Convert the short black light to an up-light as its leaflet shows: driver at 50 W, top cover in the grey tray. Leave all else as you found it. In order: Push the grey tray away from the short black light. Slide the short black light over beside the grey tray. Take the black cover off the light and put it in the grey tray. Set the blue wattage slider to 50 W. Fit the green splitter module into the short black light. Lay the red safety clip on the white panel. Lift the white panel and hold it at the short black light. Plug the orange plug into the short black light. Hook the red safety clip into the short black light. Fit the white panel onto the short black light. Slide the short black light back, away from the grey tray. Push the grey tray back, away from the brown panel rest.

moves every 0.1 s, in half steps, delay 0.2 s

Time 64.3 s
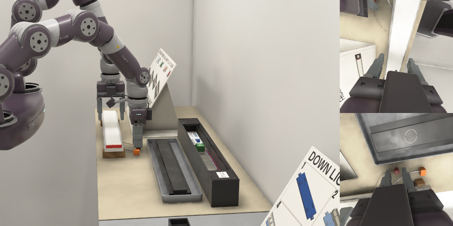C515 R476645680500600500514500401031e436542644 L451630709500600500401500485066e418512701

hold
hold
R499500499500500500468
hold
hold
hold
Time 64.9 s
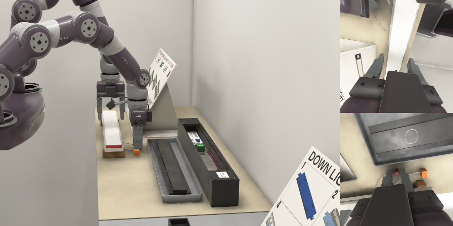C515 R476646680500600500514500401014e437543644 L451630709500600500401500485066e418512701

R495484497
R487464498
R483454499
R485456498
R490468498
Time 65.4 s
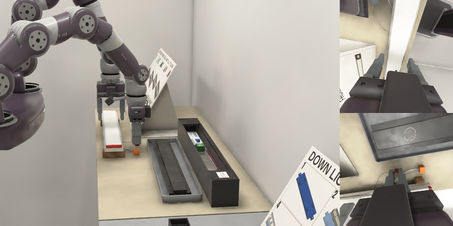C515 R475641680500600500514500401013e435540643 L451630709500600500401500485066e418512701

R496484498
hold
R499498499
hold
hold
